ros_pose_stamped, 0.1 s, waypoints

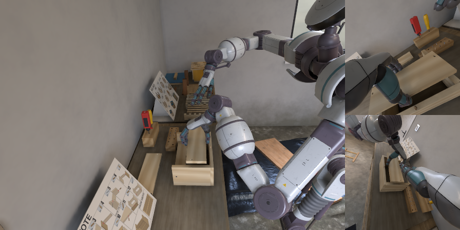R 519 -278 1109, -1 0 -100, 54 84 0, 35, tips 72 128 92, 38 177 120, 6 189 125. L 582 -3 1002, 0 0 -100, -100 0 0, 89, tips 21 -3 153, 30 -112 154, 6 -113 154. Base. Camera 536 945 1704, 14 -86 -49, -99 -11 -9
right_pose: {position: {x: 0.5194, y: -0.2782, z: 1.1090}, orientation: {x: -0.282, y: -0.959, z: -0.001, w: 0.004}}
right_gripper: {position: 0.0351}
right_thumb: {thumb_x: 0.0723, thumb_y: 0.1278, thumb_z: 0.0916}
right_index: {index_x: 0.0377, index_y: 0.1771, index_z: 0.1196}
right_middle: {middle_x: 0.0061, middle_y: 0.1894, middle_z: 0.1254}
left_pose: {position: {x: 0.5816, y: -0.0030, z: 1.0021}, orientation: {x: -0.708, y: 0.706, z: 0.000, w: 0.002}}
left_gripper: {position: 0.0888}
left_thumb: {thumb_x: 0.0211, thumb_y: -0.0031, thumb_z: 0.1534}
left_index: {index_x: 0.0300, index_y: -0.1120, index_z: 0.1545}
left_middle: {middle_x: 0.0057, middle_y: -0.1127, middle_z: 0.1540}
base: {forward: 0.0000, left: 0.0000, turn_left: 0.000}

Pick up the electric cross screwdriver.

right_pose: {position: {x: 0.5193, y: -0.2782, z: 1.1096}, orientation: {x: -0.282, y: -0.959, z: -0.001, w: 0.004}}
right_gripper: {position: 0.0350}
right_thumb: {thumb_x: 0.0728, thumb_y: 0.1277, thumb_z: 0.0917}
right_index: {index_x: 0.0378, index_y: 0.1772, index_z: 0.1195}
right_middle: {middle_x: 0.0066, middle_y: 0.1890, middle_z: 0.1262}
left_pose: {position: {x: 0.5754, y: -0.0035, z: 1.0014}, orientation: {x: -0.703, y: 0.711, z: -0.001, w: -0.002}}
left_gripper: {position: 0.0744}
left_thumb: {thumb_x: 0.0241, thumb_y: -0.0351, thumb_z: 0.1524}
left_index: {index_x: 0.0297, index_y: -0.0921, index_z: 0.1543}
left_middle: {middle_x: 0.0057, middle_y: -0.1015, middle_z: 0.1536}
base: {forward: -0.0004, left: 0.0006, turn_left: 0.000}
